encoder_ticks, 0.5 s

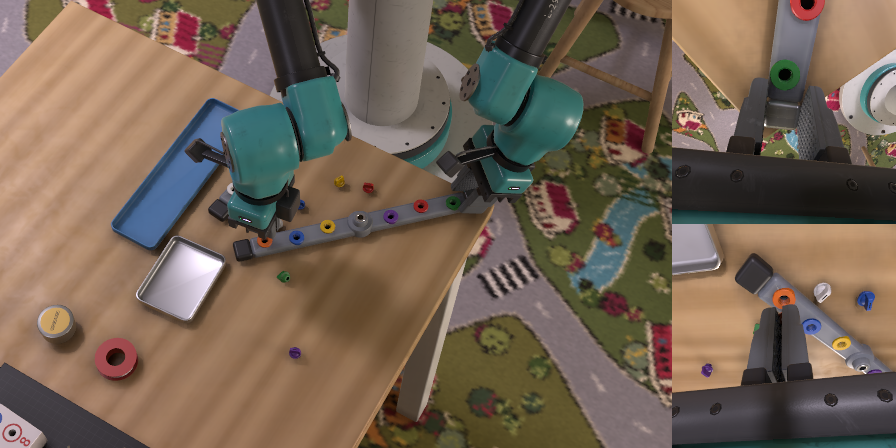R joints -13 61 68 -23 57 -49, 778 -116 63, 0 0 -100, -97 25 0, 3. L joints -4 48 98 3 25 -68, 667 160 22, 16 -37 -91, -93 -38 0, 27. Camera 1473 47 1301, -50 -5 -87, -13 99 2
1905,2746,2820,1781,2701,1492,3,1999,2598,3160,2087,2331,1274,27

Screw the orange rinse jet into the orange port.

1913,2765,2824,1773,2678,1616,0,1999,2598,3160,2088,2331,1273,0
